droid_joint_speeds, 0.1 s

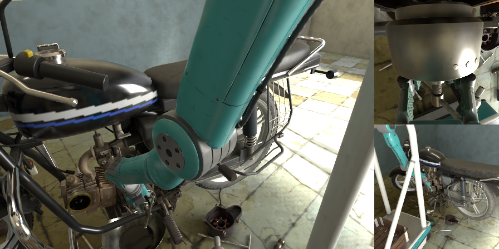R joints -3 17 40 -23 -50 28, 820 -44 377, 16 -29 -94, -23 -94 25, 41. Camera 257 211 1039, 65 -57 -49, -68 -73 -5

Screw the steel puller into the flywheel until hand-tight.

[-0.27, 0.46, -0.99, -0.87, -0.02, 0.88, 0.58]
